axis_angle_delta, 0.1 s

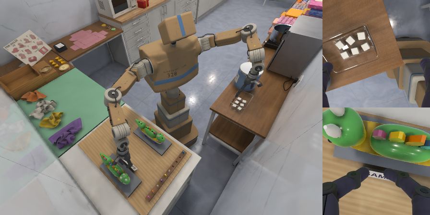R 434 -623 946, 13 -22 -97, -87 -50 0, 21, tips 0 -19 145, 0 19 146. L 431 358 1042, 0 0 -100, 0 -100 0, 126, tips 0 75 146, 0 -74 147. Base. Camera 851 -525 1915, -56 26 -79, 49 87 -7

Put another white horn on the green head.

right position: 0.0 0.0 0.0; rotation: -0.64 -0.70 -0.33 0.2; thumb: 0.0 0.0 0.0; index: 0.0 0.0 0.0
left position: 0.0 0.0 0.0; rotation: -0.50 -0.86 -0.11 0.1
base: 0.0 0.0 0.0
